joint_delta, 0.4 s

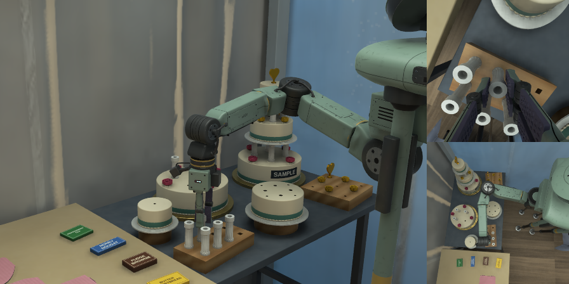R joints 0 105 -92 109 -77 83 63, 498 388 100, 0 0 -100, 70 -71 0, 23. Torso joints 612. Base. Camera -648 1083 727, 81 -51 -30, -53 -85 2

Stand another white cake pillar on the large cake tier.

R507523532489532525488499
